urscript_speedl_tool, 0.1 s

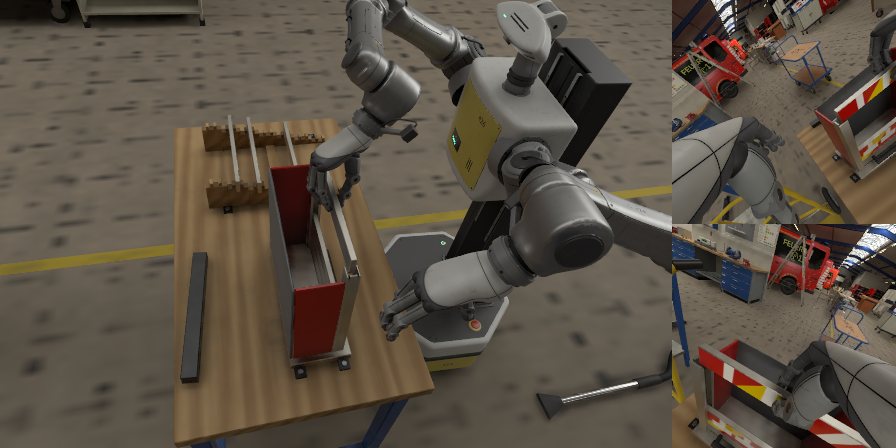R 53 624 590, 4 97 -25, -95 -4 -30, 7, tips 17 39 134, 24 62 135, 6 61 135, -12 60 132. L 189 567 322, 0 100 0, 99 0 16, 104, tips 9 10 133, 25 -112 135, 6 -113 135, -11 -113 131. Base. Camera 970, 7 76 65, 100 -9 0

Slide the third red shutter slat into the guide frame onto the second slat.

speedl(in_tool([-0.009, -0.004, 0.041, 0.00, 0.00, 0.00]), a=5) # right
rq_move(255) # right
set_thumb([-0.010, -0.001, 0.000]) # right
set_index([0.000, 0.000, 0.000]) # right
set_middle([0.000, 0.000, 0.000]) # right
set_ring([0.000, 0.000, 0.000]) # right
speedl(in_tool([0.000, 0.000, 0.000, 0.00, 0.00, 0.00]), a=5) # left
rq_move(0) # left
set_thumb([0.000, 0.000, 0.000]) # left
set_index([0.000, 0.000, 0.000]) # left
set_middle([0.000, 0.000, 0.000]) # left
set_ring([0.000, 0.000, 0.000]) # left
set_base([0.000, 0.000, 0.00])
